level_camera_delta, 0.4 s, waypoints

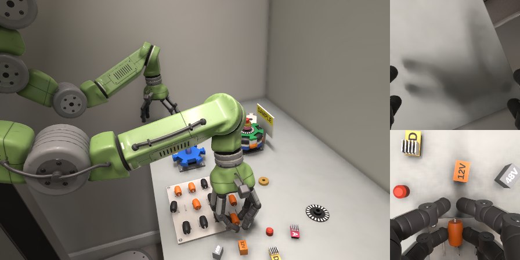R 48 485 389, 6 97 -24, -97 0 -23, 5, tips 18 -12 146, 18 9 145, -18 15 146, -18 -15 146. L -186 466 899, 0 100 -1, -96 0 27, 123, tips 18 70 147, 18 -69 147, -18 -69 147, -18 69 147. Base. Camera 513, -5 51 86, 99 10 0

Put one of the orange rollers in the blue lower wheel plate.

R500498500500500500499t500500500i500500500m500494498r500506498 L500500500500500500499t500500500i500500500m500500500r500500500 B500500500
